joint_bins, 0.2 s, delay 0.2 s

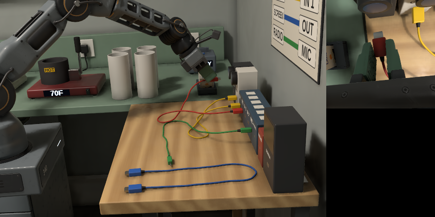R joints -30 44 72 -32 35 52, 660 277 99, 60 -1 -80, -1 -100 1, 19. Torso joints 406. Camera 486 -998 442, 1 94 -33, 100 -4 -7

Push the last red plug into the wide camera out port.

128 129 126 127 129 129 0 128
